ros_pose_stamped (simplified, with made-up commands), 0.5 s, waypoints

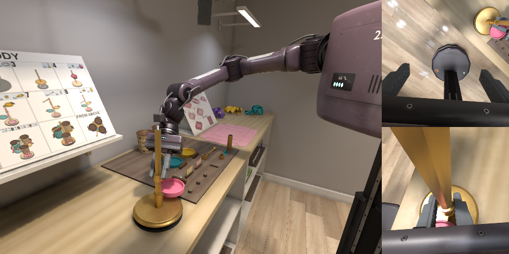R 580 -115 140, 19 64 -74, 96 -29 -1, 24. L 499 117 521, 0 0 -100, 0 -100 0, 110. Base. Camera 557 398 443, -12 -95 -29, -99 12 4
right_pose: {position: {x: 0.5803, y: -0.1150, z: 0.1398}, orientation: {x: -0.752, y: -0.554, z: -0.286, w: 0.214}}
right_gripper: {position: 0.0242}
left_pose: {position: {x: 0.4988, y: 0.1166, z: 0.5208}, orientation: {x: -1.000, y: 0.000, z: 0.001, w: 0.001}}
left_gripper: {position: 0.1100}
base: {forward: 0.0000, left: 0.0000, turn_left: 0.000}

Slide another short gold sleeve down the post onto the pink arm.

right_pose: {position: {x: 0.5801, y: -0.1147, z: 0.0924}, orientation: {x: -0.752, y: -0.554, z: -0.287, w: 0.212}}
right_gripper: {position: 0.0000}
left_pose: {position: {x: 0.4986, y: 0.1166, z: 0.5209}, orientation: {x: -1.000, y: 0.000, z: 0.000, w: 0.000}}
base: {forward: 0.0000, left: 0.0002, turn_left: 0.000}
